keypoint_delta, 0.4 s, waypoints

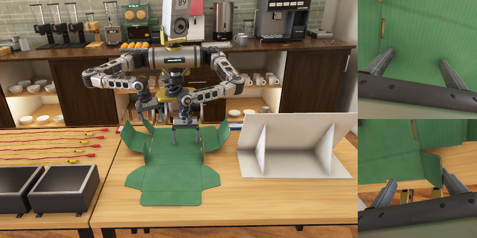R -161 636 1232, 21 98 -1, -98 21 4, 90. L 5 685 1095, -1 98 -18, -100 0 4, 96. Base. Camera 702, -2 46 89, 100 4 0

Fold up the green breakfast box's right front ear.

R526487497480497502551493499 L500514500496500502505500502
